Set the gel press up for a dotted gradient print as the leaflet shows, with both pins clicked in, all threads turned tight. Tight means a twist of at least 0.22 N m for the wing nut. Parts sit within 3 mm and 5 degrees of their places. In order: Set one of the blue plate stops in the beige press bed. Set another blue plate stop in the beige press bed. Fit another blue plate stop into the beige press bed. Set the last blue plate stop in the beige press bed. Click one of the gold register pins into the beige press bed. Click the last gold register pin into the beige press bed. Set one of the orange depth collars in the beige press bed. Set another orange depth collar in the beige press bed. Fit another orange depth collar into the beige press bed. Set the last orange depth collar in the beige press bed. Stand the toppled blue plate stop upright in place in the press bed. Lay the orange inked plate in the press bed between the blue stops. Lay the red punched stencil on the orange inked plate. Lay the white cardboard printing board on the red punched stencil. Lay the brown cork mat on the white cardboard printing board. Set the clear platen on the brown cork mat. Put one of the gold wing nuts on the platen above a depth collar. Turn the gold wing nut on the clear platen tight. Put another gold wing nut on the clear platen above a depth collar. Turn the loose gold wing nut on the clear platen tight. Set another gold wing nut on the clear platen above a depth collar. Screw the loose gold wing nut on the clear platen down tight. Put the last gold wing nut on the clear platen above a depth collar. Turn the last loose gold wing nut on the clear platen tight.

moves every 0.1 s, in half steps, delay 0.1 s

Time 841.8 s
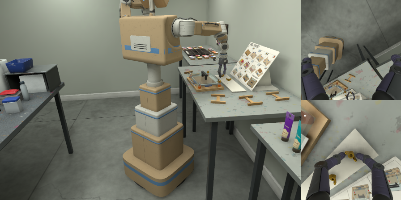C524 R637653684500600500572500570027t500478646i500521646e613557642 L487582792500600500555500584126t500601627i500397629e444507760

Rt500504500i500495500
Rt500504500i500495500
Rt500504500i500495500
Rt500504500i500495500
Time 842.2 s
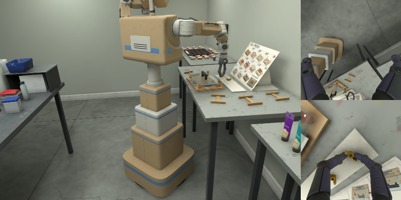C524 R637653684500600500572500570016t500483646i500516646e613557642 L487582792500600500555500584126t500601627i500397629e444507760

Rt500503499i500495498
Rt500506497i500489495
Rt500510495i500484492
R497492497
R497466497t500511496i500485494
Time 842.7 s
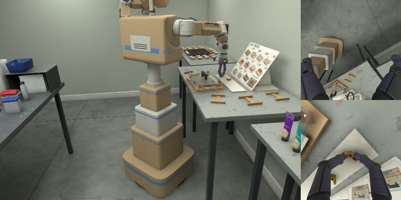C524 R637653684500600500572500570012t500485645i500513646e613557642 L487582792500600500555500584126t500601627i500397629e444507760

R498434496
R497404494500498500500
R491394495499492501500t500510496
R483410495499480501500
